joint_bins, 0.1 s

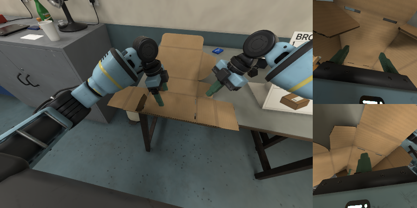R joints 117 31 -76 76 100 -87 102, 604 -135 875, -6 37 -93, -84 -52 -15, 0. L joints 98 17 -50 83 72 -101 142, 580 56 847, -2 -33 -94, 100 -4 -1, 89. Torso joints 315. Base. Head 11 49. Camera 219 15 1212, 64 13 -76, 20 -98 0

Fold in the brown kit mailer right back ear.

125 130 133 119 132 133 142 1 126 127 127 128 126 130 128 207 128 128 128 128 128 128
